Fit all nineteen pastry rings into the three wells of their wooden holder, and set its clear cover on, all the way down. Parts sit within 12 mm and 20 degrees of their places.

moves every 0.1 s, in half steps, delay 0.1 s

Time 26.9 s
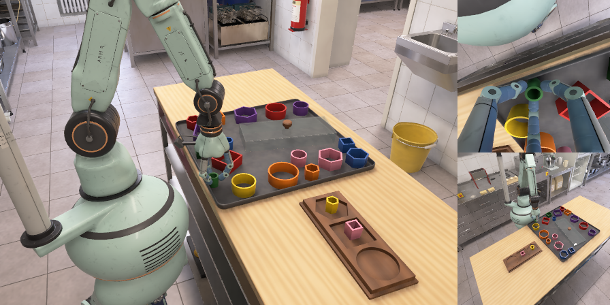C534 R490664467500600500549500587026t500479647i518511647m482510647e446526468

R501498502t500512494i484491491m516491491
R501482502i485491492m515491492
R502462499
R511444491
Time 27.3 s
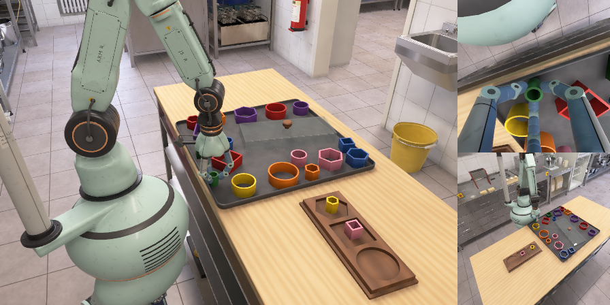C534 R490662467501600500549500587023t500480645i517510646m483510646e445526468

R526438481
R556458455500500503500
R583486434
R598502424
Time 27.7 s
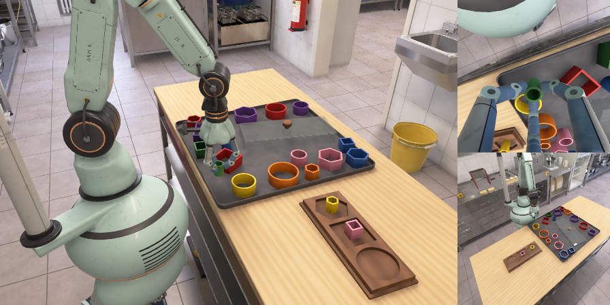C534 R496651462500600500549500587023t500480645i517510646m483509646e439524464

R599504421
R596502421
R597502423
R598504424
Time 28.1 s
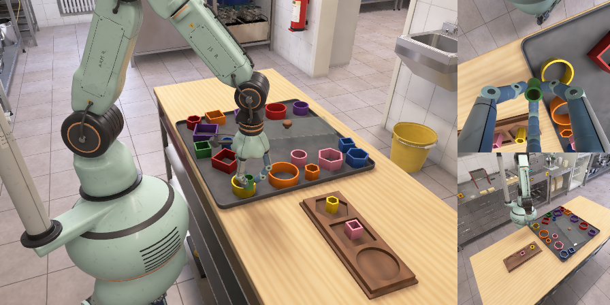C534 R517651445499600501549500587023t500480645i517510646m483509646e456529456

R598504424
R597504423497498497500
R597504423
R597502423
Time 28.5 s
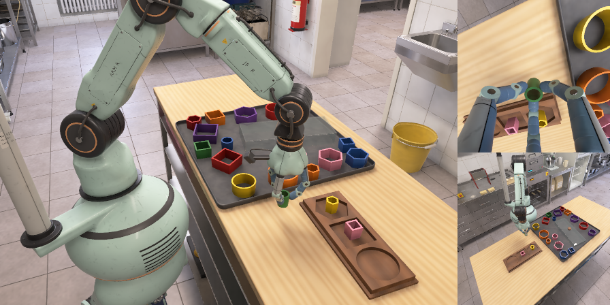C534 R538651428499600500548501588023t500480645i517510646m483509646e471538447

R597504423
R598504424
R598504424
R597504423
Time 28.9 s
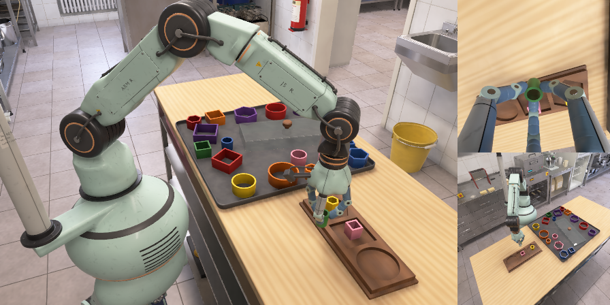C534 R559650411499600500548501588023t500480645i517510646m483509646e486552436

R594504428
R577506442
R557508456
R547508465
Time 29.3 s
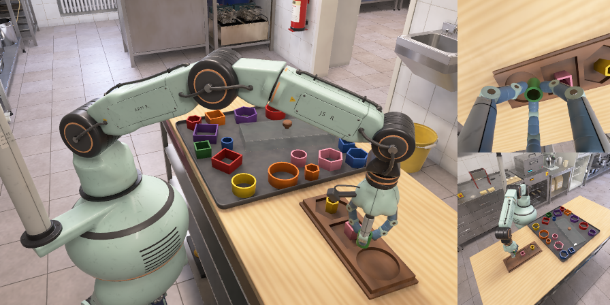C534 R578651395499600499548501588023t500480645i517510646m483509646e499575426

R530520477
R515532490
R506522498
R503508500
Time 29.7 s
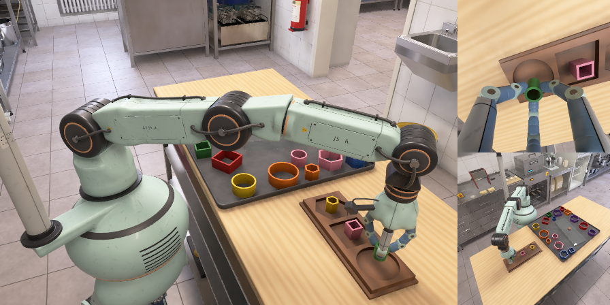C534 R584653390500600499548501588023t500480645i517510646m483509646e504594421

hold
hold
R500510500
R497520500
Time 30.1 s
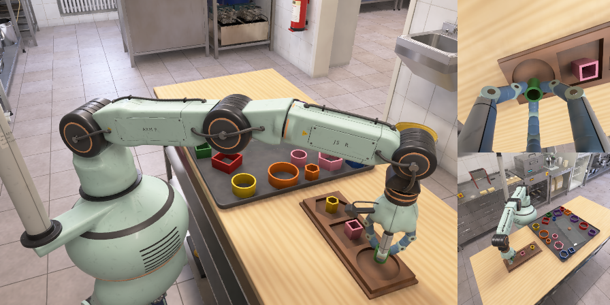C534 R585655390500600499548501588023t500480645i517510646m483509646e504595421

R497524500
R499522498t500508497i489494495m511493495
R500516500t500503499i496498499m504498499
R500508500t500499500i501500500m499501500
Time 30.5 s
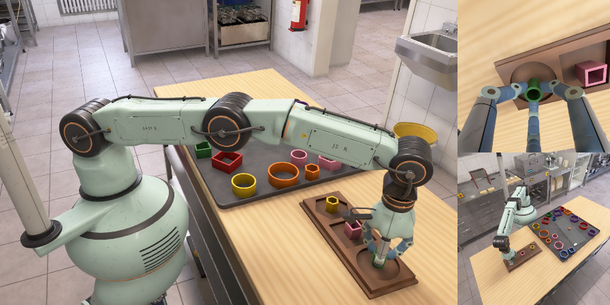C534 R585660390500600499548501588024t500480645i517510646m483509646e504594421

R500502500t500497500i503501500m498502500
Rt500497500i503502500m497502500
hold
Ri502501500m497501500
